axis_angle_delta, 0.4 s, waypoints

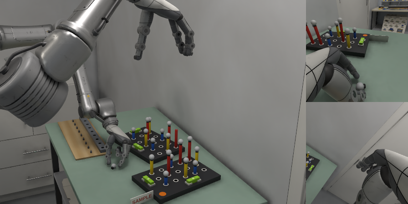R 539 -428 564, 0 0 -100, 100 0 0, 104, tips 9 -10 133, 25 112 135, 7 113 135, -11 113 131. L 557 35 23, -38 -36 -85, -67 74 -1, 17, tips 15 -27 134, 16 -74 136, 7 -47 80, -11 -44 71. Base. Camera 148 -1282 792, 37 86 -36, 92 -40 0

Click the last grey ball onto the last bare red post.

right position: -0.1 0.1 0.1; rotation: 0.83 -0.50 0.23 0.1
left position: -0.1 0.2 -0.9; rotation: 0.64 0.75 -0.18 0.5; gripper: 1.7; thumb: 0.0 0.1 0.0; index: -0.1 0.1 0.0; middle: 0.0 0.1 0.0; ring: 0.0 0.0 -0.1
base: 0.0 0.0 0.0
